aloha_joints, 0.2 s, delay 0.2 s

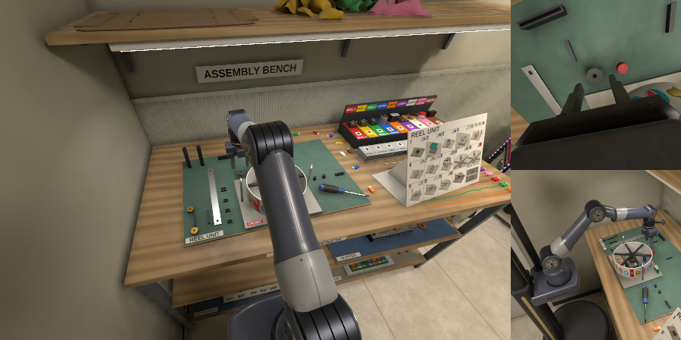R joints -3 63 42 0 75 3, 688 31 68, 0 0 -100, 0 -100 0, 49. Torso joints 519. Base. Camera 21 134 688, 69 -18 -70, -25 -97 0
[-0.050, 1.095, 0.735, -0.003, 1.307, 0.047, 0.45, 0.519, 0.000, 0.000, 0.000]

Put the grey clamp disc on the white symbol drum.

[-0.051, 1.111, 0.737, -0.003, 1.289, 0.049, 0.45, 0.519, 0.000, 0.000, 0.000]
